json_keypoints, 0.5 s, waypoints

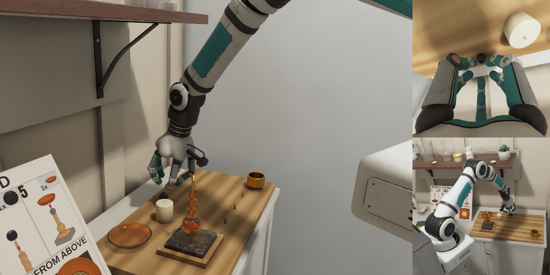R 728 121 100, 27 5 -96, 67 71 22, 36, tips 0 -26 147, 25 -8 146, 15 21 146, -15 21 146, -24 -8 146. Camera -20 587 502, 75 -59 -30, -61 -79 4
{"arm": {"points": [695.5, 115.9, 215.3, 709.2, 101.6, 93.7, 746.2, 141.4, 105.9], "thumb": [0.0, -26.0, 146.8], "index": [24.8, -7.9, 146.3], "middle": [15.2, 20.6, 146.2], "ring": [-15.0, 21.1, 146.1], "little": [-24.2, -8.2, 146.1]}}

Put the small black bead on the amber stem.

{"arm": {"points": [711.1, 119.2, 158.2, 727.7, 107.8, 37.5, 759.3, 141.8, 48.0], "thumb": [0.0, -20.8, 146.2], "index": [20.8, -6.9, 146.3], "middle": [11.7, 16.7, 146.3], "ring": [-13.0, 18.1, 146.1], "little": [-20.2, -7.2, 146.1]}}
